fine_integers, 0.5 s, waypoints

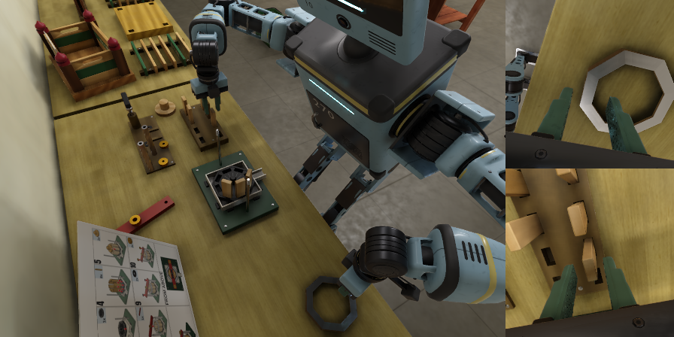R 369 -324 921, 0 0 -100, -99 10 0, 32. L 370 366 876, 0 0 -100, 99 11 0, 40. Base. Camera 687 383 1566, -36 -50 -79, -83 55 3
36873,-32416,92104,-21016,23343,35,3153,36999,36642,87626,-21000,-23349,-26,3967,0,0,0

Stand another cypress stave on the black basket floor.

36782,-32427,91387,-21009,23327,22,0,36985,36628,87625,-20995,-23396,-15,3967,-59,-28,-2
